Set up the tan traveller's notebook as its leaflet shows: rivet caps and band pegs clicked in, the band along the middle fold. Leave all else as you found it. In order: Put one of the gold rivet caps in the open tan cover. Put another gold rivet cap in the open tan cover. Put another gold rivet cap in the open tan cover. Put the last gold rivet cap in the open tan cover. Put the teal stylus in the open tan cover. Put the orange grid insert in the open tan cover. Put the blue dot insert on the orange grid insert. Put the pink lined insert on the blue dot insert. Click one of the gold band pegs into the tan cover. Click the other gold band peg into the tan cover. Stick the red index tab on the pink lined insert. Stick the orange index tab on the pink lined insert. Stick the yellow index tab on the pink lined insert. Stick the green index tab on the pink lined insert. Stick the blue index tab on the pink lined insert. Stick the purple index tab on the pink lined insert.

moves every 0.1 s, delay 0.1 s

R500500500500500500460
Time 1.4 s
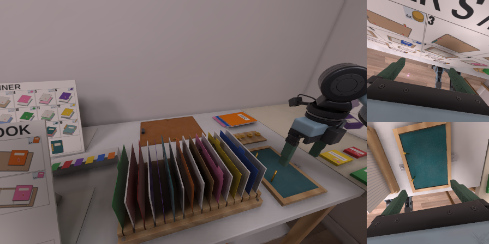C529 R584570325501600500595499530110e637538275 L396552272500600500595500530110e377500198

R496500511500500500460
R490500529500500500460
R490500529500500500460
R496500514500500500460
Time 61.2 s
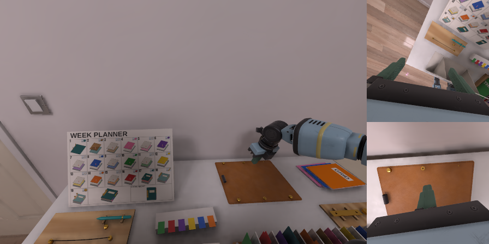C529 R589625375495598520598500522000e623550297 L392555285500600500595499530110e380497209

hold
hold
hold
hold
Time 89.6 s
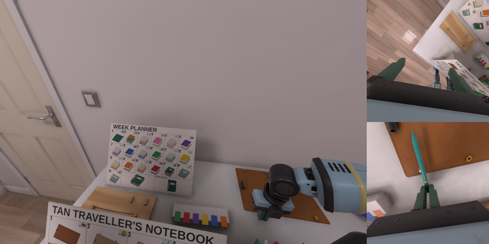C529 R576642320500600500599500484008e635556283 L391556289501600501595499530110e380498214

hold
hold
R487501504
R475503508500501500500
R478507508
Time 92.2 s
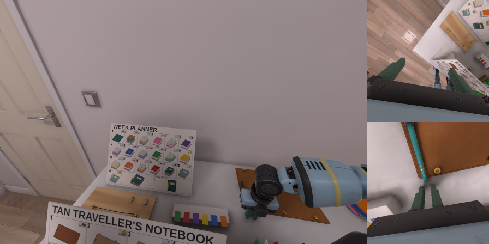C529 R567646323500600500599500484016e629558292 L391556289501600501595499530110e380498214

R500500501500500500490
R500500502500499499500
R501500509
R502500517500500500500
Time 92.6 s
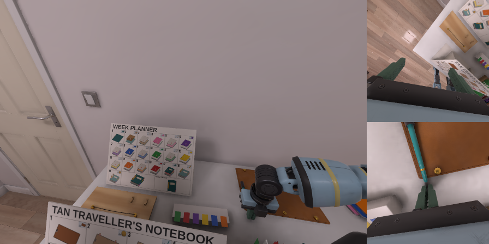C529 R567646324501600500599499485003e628558293 L391556289501600501595499530110e380498214

R503500520
R504500520
R503501520
R503500520
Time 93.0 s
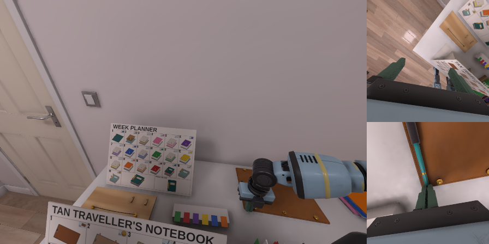C529 R568646332500600500599500484003e627558294 L391556289501600501595499530110e380498214

R503500520
R503500518
R502500511
hold
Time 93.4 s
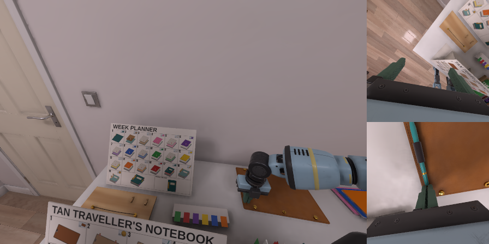C529 R570646341500600500599500484003e624559297 L391556289501600501595499530110e380498213

hold
hold
hold
hold
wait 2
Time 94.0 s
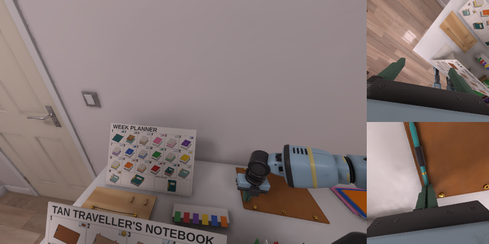C529 R570646341500600500599500484003e624559297 L391556289501600501595499530110e380498214

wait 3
R500496497
R499492495
R500485499
R500482504e502491499
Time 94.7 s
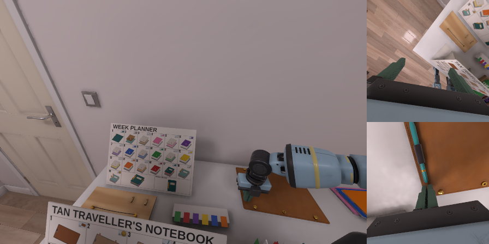C529 R570642340500600500599500484003e625558296 L391556289501600501595499530110e380498214

R500488504
R500496501
hold
hold
hold
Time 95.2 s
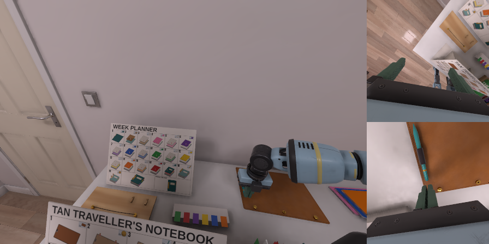C529 R570639341500600500599500484003e625556296 L391556289501600501595499530110e380498214

hold
L498499499
L496498497500499500500
L494497495501498500500
L493497494501497500500e500498491
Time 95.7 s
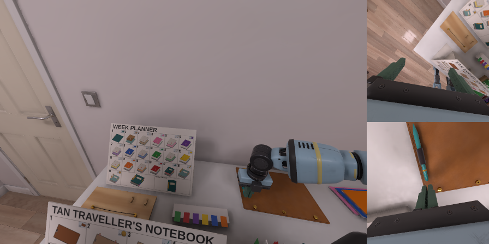C529 R570639341500600500599500484003e625556296 L389555288501600501595499531110e379498212

L491496492501496501500
L490495491501496501500
L488495489501496500500e498500487
L487495487501495500500e499499485
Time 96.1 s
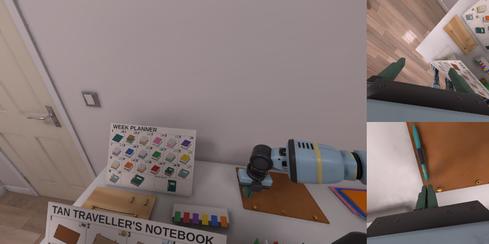C529 R570639341500600500599500484003e625556296 L385554285500600503593499536110e379498208

L486494486501495500500e499501483
L485495484501494500500e498503482
L485495483502493499500e498503480
L485495482502494499500e498504479
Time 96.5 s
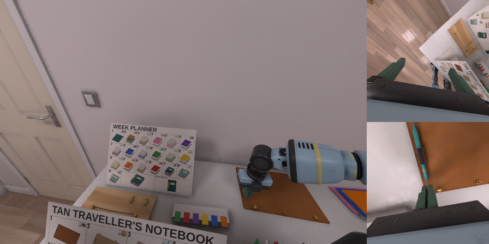C529 R570639341500600500599500484003e625556296 L378551277500600505589497546110e378498198

L485496480501494499500e497506478
L486497479501493498500e497507477
L486498479502493498500e497508477
L487501480502493497500e497511477
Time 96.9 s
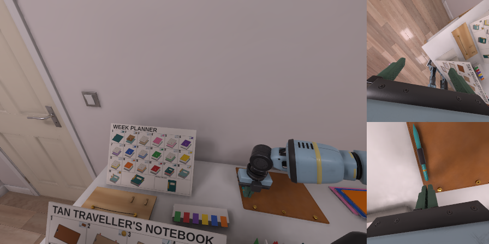C529 R570639341500600500599500484003e625556296 L373550270502600508585494553110e377501191

L488502479502493497500e497513477
L490504479502494496500e497515478
L492505481502494496500
L494507482502495495500
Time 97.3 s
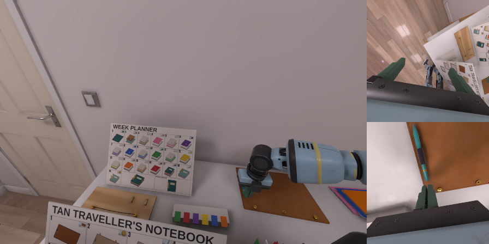C529 R570639341500600500599500484003e625556296 L368551260507599512578486562110e375509178

L495508483502496495500
L497510485502496494500
L499511488502497494500e495521487
L501512490501498494500e494524489
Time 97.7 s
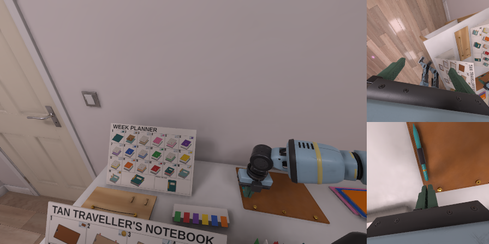C529 R570639341500600500599500484003e625556296 L366555254515598516573478565110e373516172

L503512493501499494500e494524492
L506512496502500494500e494524494
L508512498502500494500e493525497
L509512500501501494500e493525500
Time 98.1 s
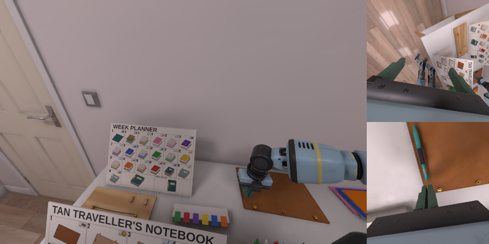C529 R570639341500600500599500484003e625556296 L368560251523595519570470565110e371526168

L510512502500503495500e493523503
L512510505500504495500e492523507
L514508507501504496500e493520508
R500501500 L515508508501505497500e493519511
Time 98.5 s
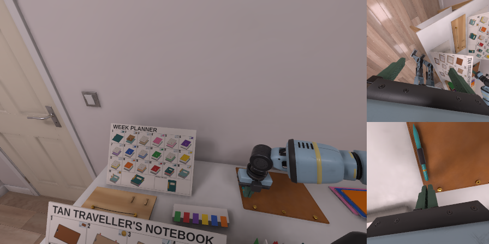C529 R570639341500600500599500484003e625556296 L374566253532593519571463561110e367539170

L515505508500506497500e493517513
L516503509500506498500e493513515
L516503510500506499500e493511516
L516501511500507500500e494508518
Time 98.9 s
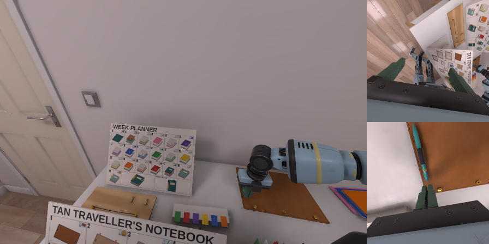C529 R570639341500600500599500484003e625556296 L380567257536592517574461555110e365544174

L516500510499507501500
L516499509499507502500
L515497509499507503500
Re500500501 L513496508499506503500e497498517
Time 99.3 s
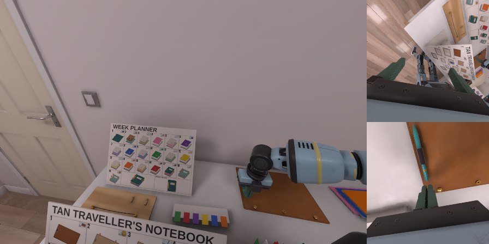C529 R570639341500600500599500484003e625556296 L387567261535593512581464547110e362547182

L512496507499506504500e497494515
L513495507499506505500e497492516
Re499499501 L512495506499505505500e498492515
Re500500501 L510495505499505505500e499491513
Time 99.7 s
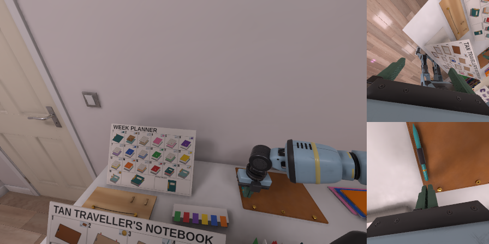C529 R570640341500600500599500484003e625556297 L393565265528596507587472539110e360545192

L508494504499504505500e499492514
L507493503499504506500e499491512
Re501502499 L506494503499504506500e500488510
L505494502499503506500e502486508
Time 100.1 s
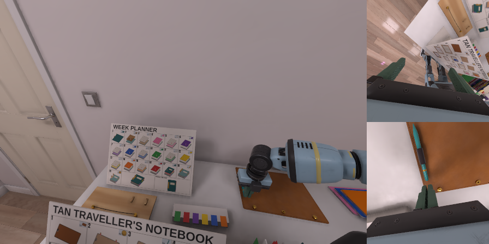C529 R570640342500600500599500484003e625556297 L396562266521598504592479534110e360542197

L505494501499502506500e501490508
L504493501499502506500e501490506
L502496501499502505500e502490507
L502495501500501505500e502490504
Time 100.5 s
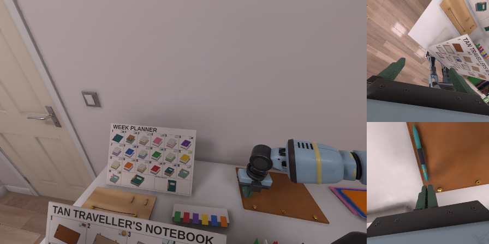C529 R570639341500600500599500484003e625556296 L398559266511599502594489531110e361535200

L502495500500501505500e502490503
L501496499499501504500e502491503
L501496499499501503500
L501497500500500503500
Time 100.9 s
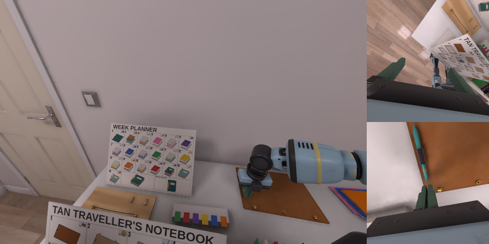C529 R570639341500600500599500484003e625556296 L398557266504600501595496530110e362531202

L500498500500500503500
L500498500
L500498500
L500499500
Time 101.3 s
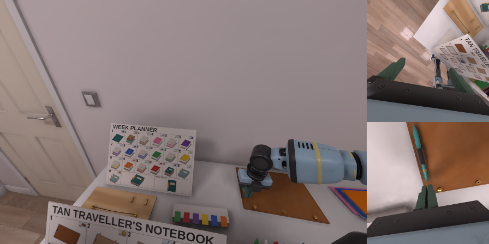C529 R570639341500600500599500484003e625556296 L398556266501600501595499530110e362531202

hold
hold
R500476500500500500540 L495500515500500501460e503491510
R500455500500500500540 L490501531500500501460
R500467501500500500540 L488501536500500501460
